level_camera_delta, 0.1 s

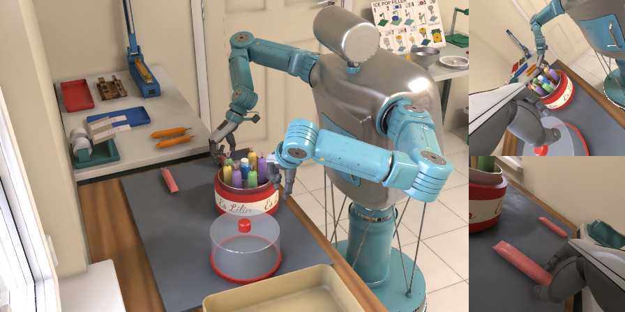R -76 900 1496, 6 99 -15, -93 0 -36, 18, tips 15 24 124, 16 70 126, 6 44 74. L 83 718 1041, 0 100 0, 44 0 -90, 16, tips 15 -25 125, 15 -69 125, 7 -43 74. Base. Camera 928, -2 51 86, 100 4 0

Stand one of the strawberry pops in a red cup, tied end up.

R500500500500500500492t500506500i499495500m500500500 L500500500500500500501t500500500i500500500m500500500
